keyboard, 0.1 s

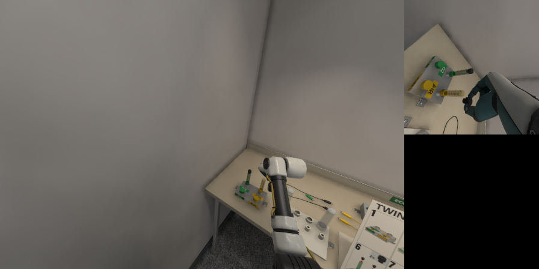R 330 550 545, 39 88 28, -60 1 80, 6, tips 15 31 124, 16 60 125, 7 44 62, -10 42 56, -22 42 51. Base. Camera 719, 0 49 87, 100 0 0

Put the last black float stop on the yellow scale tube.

> a3 f2 w4 x6
